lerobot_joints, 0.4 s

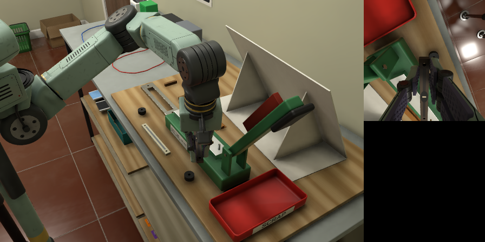R joints 15 115 79 99 67 104 23, 417 -427 136, 12 9 -99, -63 77 -1, 15. Torso joints 567. Camera -28 -731 638, 62 49 -61, 60 -80 -3
{"j1.pos": 15.5, "j2.pos": 115.4, "j3.pos": 79.1, "j4.pos": 98.6, "j5.pos": 66.8, "j6.pos": 103.8, "j7.pos": 23.4, "grip.pos": 13, "t1.pos": 567.1}

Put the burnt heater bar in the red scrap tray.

{"j1.pos": 27.3, "j2.pos": 114.3, "j3.pos": 78.8, "j4.pos": 99.7, "j5.pos": 69.2, "j6.pos": 102.4, "j7.pos": 34.6, "grip.pos": 10, "t1.pos": 567.1}
